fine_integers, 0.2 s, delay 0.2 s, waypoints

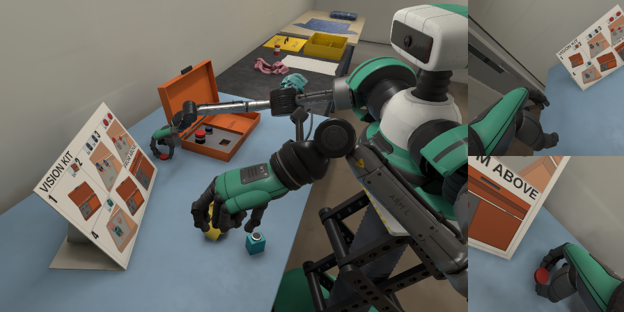R 714 -337 865, 0 0 -100, 96 -26 0, 30, tips 15 21 125, 24 66 126, 6 67 125, -10 40 66, -21 39 60. L 500 298 1178, 14 0 -99, -99 0 -14, 56, tips 15 -11 124, 24 -82 125, 6 -83 125, -10 -40 66, -21 -39 60. Base. Camera 530 645 1555, -7 -82 -57, -100 5 6
71419,-33670,86523,24941,19062,40,3001,1494,2150,12493,2402,6610,12572,593,6693,12496,-991,4010,6584,-2141,3895,5955,49998,29831,117775,-21453,21529,-1496,5607,1486,-1119,12428,2391,-8185,12522,639,-8267,12544,-1016,-4009,6573,-2111,-3933,5982,0,0,0

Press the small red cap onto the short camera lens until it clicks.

71450,-33696,86415,24960,19065,-42,1420,1504,3117,12284,2286,6223,12461,591,6349,12381,-995,4001,6582,-2141,3895,5855,49958,29822,117762,-21382,21627,-1483,5600,1494,-1155,12406,2392,-8251,12518,635,-8313,12544,-1020,-4010,6553,-2160,-3940,5927,-42,-30,5
